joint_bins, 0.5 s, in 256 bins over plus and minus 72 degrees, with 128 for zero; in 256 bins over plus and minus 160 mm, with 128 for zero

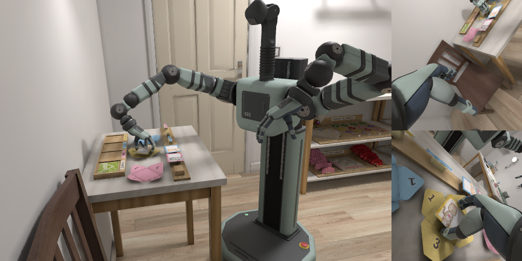R joints 118 28 13 62 -2 -84 -135, 519 -296 15, 0 0 -100, -56 83 0, 54, tips 13 5 104, 20 73 105, 5 72 105, -8 34 55. L joints 165 66 43 109 65 -32 -80, 436 304 202, -1 0 -100, -77 64 1, 81, tips 13 10 103, 18 -89 104, 3 -89 105, -11 -90 102. Torso joints 590. Base. Camera 1106 718 476, -63 -71 -31, -74 67 -3

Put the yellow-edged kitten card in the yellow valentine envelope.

130 128 128 129 128 127 129 187 128 124 128 128 131 128 128 130 128 128 128 128 128 128 128 128 128 128 128 255 128 128 128 128 128 128 128 128 128 128 128 128 128 128 128 128
